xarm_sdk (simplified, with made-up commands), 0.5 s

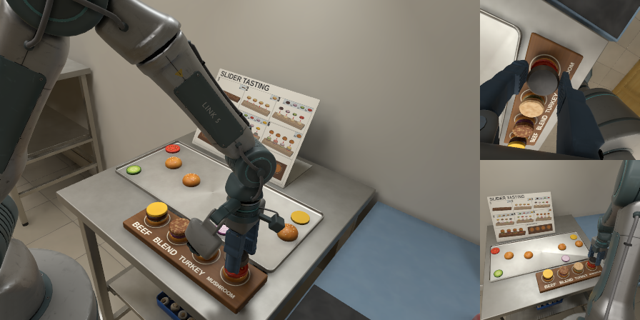R 178 -413 80, -10 6 -99, -89 45 11, 52. Base. Camera -321 -434 648, 85 4 -52, 8 -99 6
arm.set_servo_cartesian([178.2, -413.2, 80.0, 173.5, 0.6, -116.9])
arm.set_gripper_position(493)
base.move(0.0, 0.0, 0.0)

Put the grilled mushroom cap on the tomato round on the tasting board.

arm.set_servo_cartesian([178.4, -413.4, 72.2, 173.5, 0.4, -116.9])
arm.set_gripper_position(441)
base.move(0.2, 0.1, 0.0)
